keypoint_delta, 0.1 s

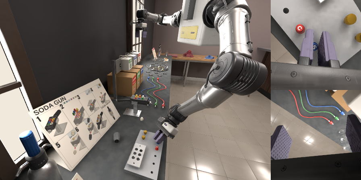R 49 39 1239, -4 100 -4, -57 1 82, 94. L 121 500 474, -60 74 -29, -44 0 90, 12. Base. Camera 549, 0 42 91, 100 -1 0

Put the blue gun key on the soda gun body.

L500492500502500496498500504 B500500500
